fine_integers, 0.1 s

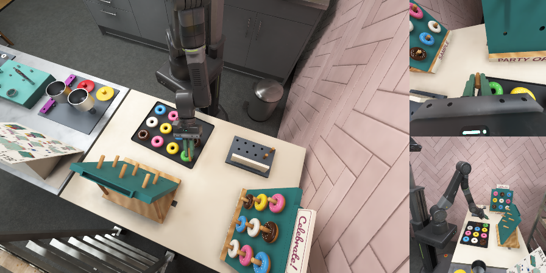R 418 326 101, 58 49 -65, 46 -86 -23, 12. Base. Camera 597 552 888, -32 -26 -91, -60 80 -1
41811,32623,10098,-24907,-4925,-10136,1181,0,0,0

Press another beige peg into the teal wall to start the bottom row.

44350,31275,10549,-24674,-4497,-12339,0,-4,2,1
